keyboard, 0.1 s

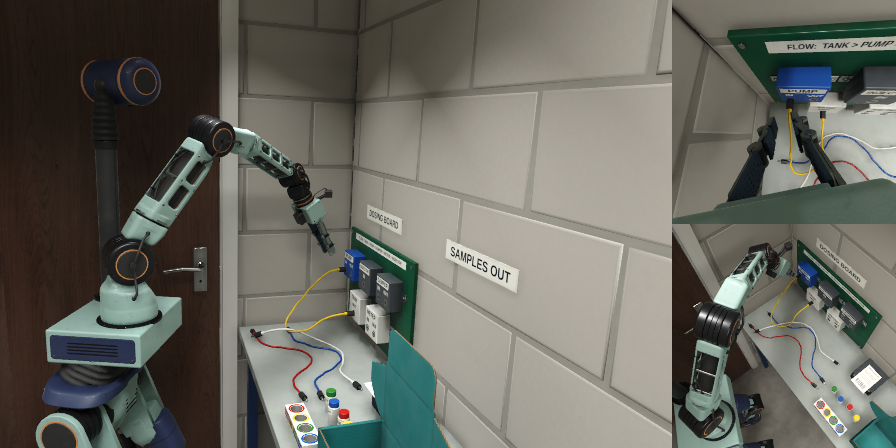R -13 403 1702, 42 86 29, 57 0 -82, 26. Base. Camera 700, 1 19 98, 100 -4 0

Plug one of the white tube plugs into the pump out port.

> a5 r2 s3 q4
